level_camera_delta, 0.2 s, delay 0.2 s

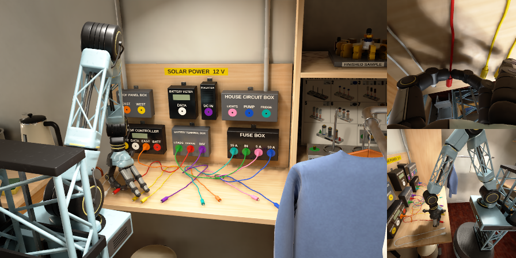R -356 815 1463, -2 99 -16, 86 -7 -50, 0, tips 0 -16 157, 30 117 164, 0 8 160, -30 118 163. Base. Camera 836, -2 35 94, 100 5 0

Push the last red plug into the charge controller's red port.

R502476503500500500500t500503499i500502498m500495497r500502499 B500500500
